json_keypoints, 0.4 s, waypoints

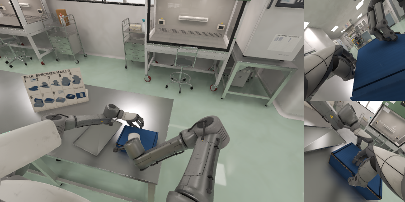R 517 39 96, 4 11 -99, 96 29 7, 50, tips 13 19 134, 25 85 135, 6 84 135, -11 82 132. L 689 52 67, 7 -49 -87, -12 86 -50, 12, tips 16 -36 134, 25 -65 135, 7 -64 136, -12 -65 132. Base. Camera 83 -193 894, 72 19 -66, 28 -96 3
{"right": {"points": [512.2, 25.9, 215.2, 483.6, 29.3, 93.6, 550.4, 49.3, 98.6], "thumb": [13.4, 18.7, 133.6], "index": [24.8, 85.3, 135.2], "middle": [6.4, 84.2, 134.6], "ring": [-11.1, 81.8, 131.6]}, "left": {"points": [679.9, 111.0, 170.6, 686.8, 65.5, 58.6, 690.7, 38.2, 74.5], "thumb": [16.2, -36.4, 134.3], "index": [24.7, -64.5, 135.0], "middle": [6.5, -64.4, 135.8], "ring": [-11.5, -64.9, 131.5]}, "base": [0.0, 0.0, 0.000]}

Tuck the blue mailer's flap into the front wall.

{"right": {"points": [487.2, 18.9, 201.7, 497.5, 31.0, 80.5, 538.9, 46.2, 94.3], "thumb": [14.6, 37.1, 131.1], "index": [23.8, 74.8, 134.2], "middle": [6.3, 79.5, 134.4], "ring": [-11.1, 81.1, 131.4]}, "left": {"points": [681.5, 111.7, 170.6, 688.0, 66.3, 58.6, 691.5, 39.0, 74.4], "thumb": [16.5, -36.5, 134.6], "index": [24.7, -64.6, 135.0], "middle": [6.5, -64.3, 135.8], "ring": [-11.5, -65.6, 131.6]}, "base": [0.1, 0.0, 0.001]}
